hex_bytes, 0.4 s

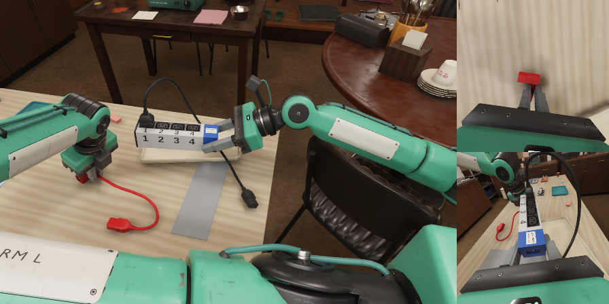R -47 442 479, -92 39 -1, -1 -1 100, 45. L -328 532 455, -26 96 13, 51 2 86, 9. Camera 552, 0 71 70, 100 0 0

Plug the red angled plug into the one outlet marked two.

800800800800800800AE58217DF7457E27F1806FFF
